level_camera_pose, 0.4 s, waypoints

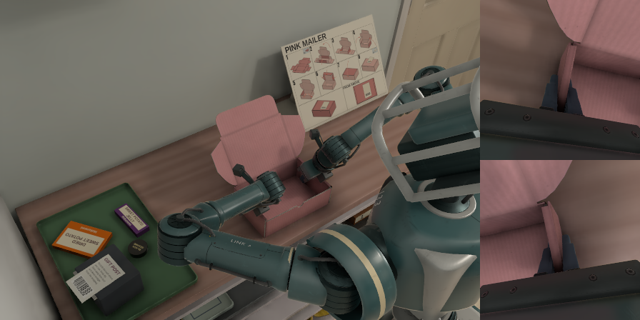R 196 996 1005, -26 88 39, 84 1 54, 9. L 9 987 881, -29 85 45, 83 -1 55, 9. Base. Camera 1021, 0 68 74, 100 0 0
R549749501474588539584501554009 L502747470471585545583499555009 B500500500

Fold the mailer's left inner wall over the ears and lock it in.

R549751502474587541584500554007 L501751470473586543583499555044
